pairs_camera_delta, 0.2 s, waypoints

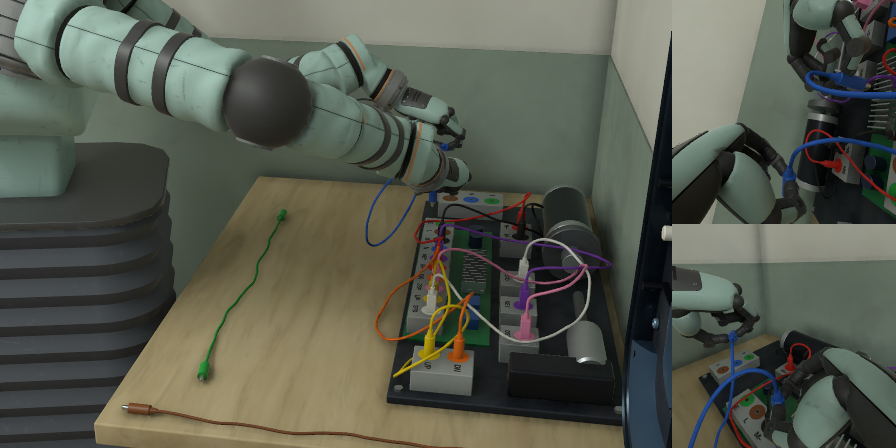R 142 -47 1383, -20 37 90, 96 -9 25, 2, tips 14 29 91, 16 48 93, 6 37 53. L 175 -116 1462, 47 67 58, -80 4 60, 2, tips 15 -27 91, 15 -47 92, 6 -37 53. Base. Camera 1484, 1 -92 -40

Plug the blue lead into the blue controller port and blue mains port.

R: position x=+11 y=+23 z=+14 rotation rx=+3.0 ry=-0.9 rz=-0.3 grip=-1 thumb thumb_x=+3 thumb_y=+18 thumb_z=-11 index index_x=+4 index_y=-19 index_z=-14 middle middle_x=+0 middle_y=-1 middle_z=+1 | L: position x=+15 y=+9 z=-12 rotation rx=+2.5 ry=+5.8 rz=+0.4 grip=-2 thumb thumb_x=+2 thumb_y=-19 thumb_z=-12 index index_x=+5 index_y=+18 index_z=-14 middle middle_x=+0 middle_y=+0 middle_z=+0 | base forward=+0 left=+0 turn_left=+0.0
